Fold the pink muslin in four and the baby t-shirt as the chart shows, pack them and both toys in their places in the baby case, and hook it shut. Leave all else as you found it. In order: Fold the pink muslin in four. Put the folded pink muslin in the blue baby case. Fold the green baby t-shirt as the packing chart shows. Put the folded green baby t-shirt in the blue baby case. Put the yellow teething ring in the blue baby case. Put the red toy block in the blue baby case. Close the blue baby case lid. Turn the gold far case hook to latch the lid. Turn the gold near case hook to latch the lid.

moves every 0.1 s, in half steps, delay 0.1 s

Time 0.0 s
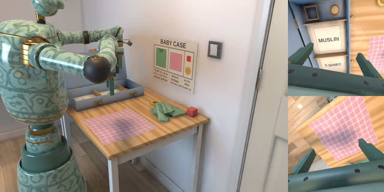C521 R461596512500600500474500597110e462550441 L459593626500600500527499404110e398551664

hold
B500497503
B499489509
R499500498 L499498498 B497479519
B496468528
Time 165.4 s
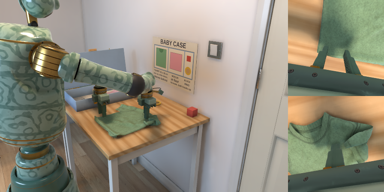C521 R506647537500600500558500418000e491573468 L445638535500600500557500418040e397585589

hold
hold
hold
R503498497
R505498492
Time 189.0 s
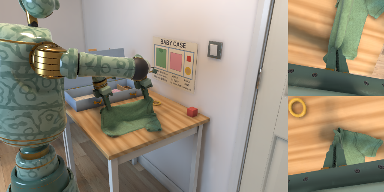C521 R506624550524596511557495418004e494558474 L457623518523597510557495418004e411581577

R486522520 L487522517495500498500
R484522521497500497500 L486522520494500496500
R484522521497502497500 L484522521
R484522521497502497500 L484522521497500497500e462528518
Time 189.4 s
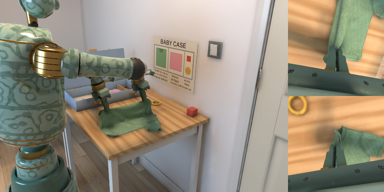C521 R503628554526596508557491418004e490561480 L454627522525597506557491418004e405586582

R484522521497500497500 L484522521497502497500
R485520518497500497500 L486522520497502497500
R485518518497500497500 L487520517497500499500
R487518517 L488518515497500499500
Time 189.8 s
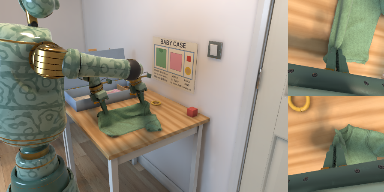C521 R500633558528596505556488418004e485563486 L451632527527596504556488418004e397590585

R488516515499500498500 L488516515497500499500
R490516514497502499500 L488516515497500499500
R488516515 L490516512497500497500
R490516514499500498500 L488516515
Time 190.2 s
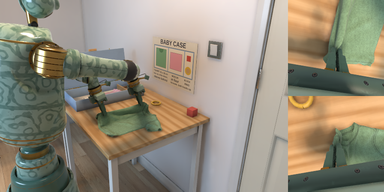C521 R498637562529596503555486418004e481565491 L449636530528596503556486418004e392593587

R490514512499500496500 L490514514
R490512512 L490514512497500499500
R488512515 L490514512
R488512515e481498524 L488512515
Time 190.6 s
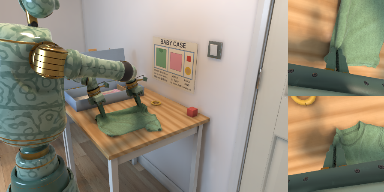C521 R496640564530595502555485418004e478566494 L447639532529596502555485418004e388594589

R488512515 L488512515
R489510517499500498500 L488512515
R486512516 L488512515497500499500
R488510515 L488510515
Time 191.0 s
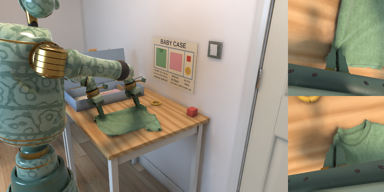C521 R494643568531595502555484418005e472567499 L445642536529596501555484418004e382595592

R490510514 L490510514
R491508512498500501500 L491508512
R494506506 L495506508
R496502506499500498500 L495502504
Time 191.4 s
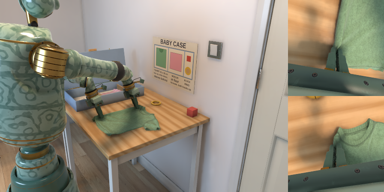C521 R492645570530595501555483418005e468568502 L443644539530596500555483418004e380595593

L496502501
L498500501
hold
hold
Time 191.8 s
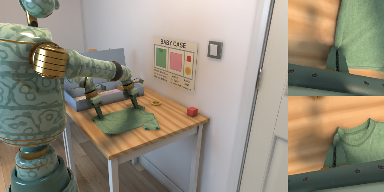C521 R491645571531595501555483418005e466569503 L442644540530596500555483418004e379595594

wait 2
R498500501500500500504 L499500498500500500510
R498500501501500502510
R498498501 L498498501
R500498500503500501508 L498498501501500502508
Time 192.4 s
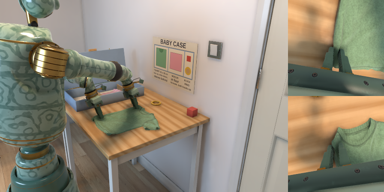C521 R491645571530595501555483418015e466569503 L442644539529596500555483418014e379595594

R498498501 L498498501503500501500
R498498501 L498498501
R495496504503498501500 L496496506503500501500
R494496506505498502503 L495496508505500502504
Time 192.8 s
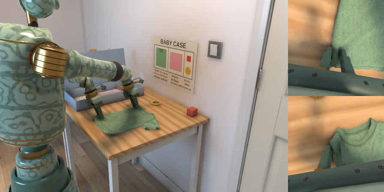C521 R491645572530595503555485418023e467569503 L442644540529596501555485418022e379594594

R491496512508498504500 L491496512508500504500
R490496514510500503500 L490496512508498505500
R488494515510500503500 L489496517508498505500
R488492515510498503505 L489494517508498505504
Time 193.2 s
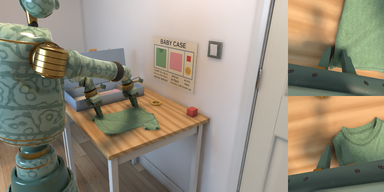C521 R489644575528596509556491418026e468569502 L440643543525596507556491418026e380593595

R490492512510498503500 L490492514508500505500
R491492512510498503500 L493492509506500506500
R494490506 L494490506506500504500
R495486504503500503500 L496486506503498503500
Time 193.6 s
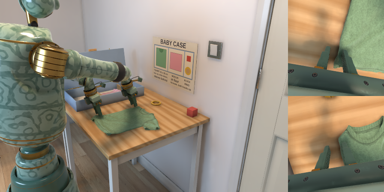C521 R487643577526596514557497418031e470569500 L438642545522597512557497418030e381592595

R497480503503500503500 L497482503503498503500
R498478501 L499478503
R498478501503498501500 L498476501503500501500
R498476501 L498476501503500501500
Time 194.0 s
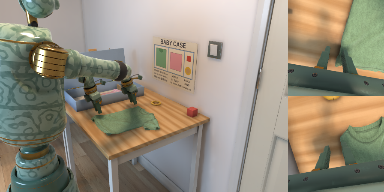C521 R487639577524596516557499418031e472567499 L438637546520597513558499418030e384589596

R502474495 L502476495
R506472487 L507474489
R513472478 L511470479
R518470474 L516468475
